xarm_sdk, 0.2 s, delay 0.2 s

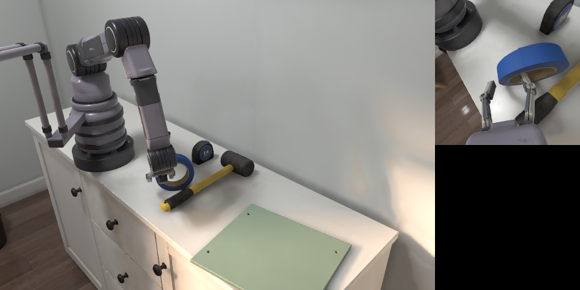R 233 -220 59, -20 68 -71, 96 28 0, 49. Camera 441 -1123 644, -4 88 -47, 100 3 -3
arm.set_servo_cartesian([233.4, -219.6, 59.3, -179.8, -45.2, 106.2])
arm.set_gripper_position(457)

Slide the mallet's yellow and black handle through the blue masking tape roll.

arm.set_servo_cartesian([259.6, -243.9, 105.5, -182.1, -40.2, 93.1])
